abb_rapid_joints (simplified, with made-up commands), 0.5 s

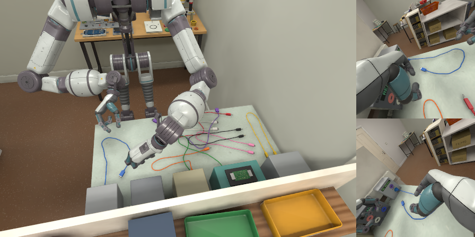R joints 35 43 -70 135 -28 -102 169, 505 -123 129, 82 32 -47, 26 -95 -19, 15, tips 21 33 153, 23 83 155, 9 54 92. L joints 59 22 -44 84 70 -78 -31, 709 -3 110, -13 -2 -99, -30 95 2, 14, tips 24 -34 133, 26 -83 135, 9 -55 92. Torso joints 536. Base. Camera 1180 28 943, -63 17 -76, 21 98 4
T_ROB_R: MoveAbsJ [34.9,42.8,-70.5,135.0,-28.4,-102.3,168.6], v10, fine, tool0;
T_ROB_R: g_MoveTo 15.2;
T_ROB_R: Set_thumb [21.3,32.8,153.0];
T_ROB_R: Set_index [22.8,82.9,154.7];
T_ROB_R: Set_middle [8.8,53.9,92.5];
T_ROB_L: MoveAbsJ [58.9,22.1,-44.1,83.9,70.1,-77.7,-31.2], v10, fine, tool0;
T_ROB_L: g_MoveTo 14.3;
T_ROB_L: Set_thumb [24.1,-34.0,133.3];
T_ROB_L: Set_index [25.7,-82.6,135.2];
T_ROB_L: Set_middle [8.8,-54.8,92.4];
Set_torso [535.6];
Set_base [0.0,0.0,0.0];

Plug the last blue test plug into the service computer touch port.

T_ROB_R: MoveAbsJ [34.9,42.9,-70.5,135.0,-28.4,-102.2,168.7], v10, fine, tool0;
T_ROB_R: g_MoveTo 15.5;
T_ROB_R: Set_thumb [21.4,33.2,153.4];
T_ROB_R: Set_index [22.6,83.3,154.8];
T_ROB_L: MoveAbsJ [63.2,15.3,-48.0,72.4,76.0,-81.9,-54.0], v150, fine, tool0;
T_ROB_L: g_MoveTo 14.4;
T_ROB_L: Set_thumb [24.1,-33.8,133.3];
T_ROB_L: Set_index [25.3,-82.8,135.1];
T_ROB_L: Set_middle [8.8,-54.1,91.6];
